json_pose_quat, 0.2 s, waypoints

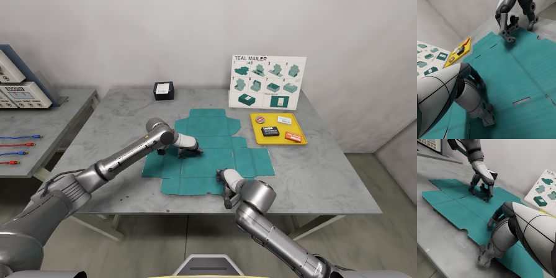R 427 -48 17, 5 28 -96, 95 27 13, 31, tips 14 17 123, 16 81 124, 6 47 80, -11 44 72. L 587 86 6, 1 -2 -100, -18 98 -2, 27, tips 15 -21 122, 17 -81 123, 6 -47 80, -11 -44 71. Base. Head 0 49. Camera 125 -1 670, 66 0 -75, 0 -100 0
{"right": {"position": [0.427, -0.048, 0.017], "rotation": [0.065, -0.591, -0.794, -0.130], "gripper": 0.031, "thumb": [0.014, 0.017, 0.123], "index": [0.016, 0.081, 0.124], "middle": [0.006, 0.047, 0.080], "ring": [-0.011, 0.044, 0.072]}, "left": {"position": [0.587, 0.086, 0.006], "rotation": [0.006, -0.088, 0.996, -0.008], "gripper": 0.027, "thumb": [0.015, -0.021, 0.122], "index": [0.017, -0.081, 0.123], "middle": [0.006, -0.047, 0.080], "ring": [-0.011, -0.044, 0.071]}, "base": [0.000, 0.000, 0.000], "head": [0.000, 0.856]}

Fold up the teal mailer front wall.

{"right": {"position": [0.433, -0.046, 0.018], "rotation": [0.064, -0.591, -0.793, -0.133], "gripper": 0.016, "thumb": [0.018, 0.040, 0.118], "middle": [0.006, 0.046, 0.080]}, "left": {"position": [0.584, 0.087, -0.012], "rotation": [0.000, -0.086, 0.996, 0.000], "gripper": 0.030, "thumb": [0.015, -0.021, 0.123], "index": [0.016, -0.090, 0.127], "middle": [0.006, -0.047, 0.079]}, "head": [0.002, 0.856]}
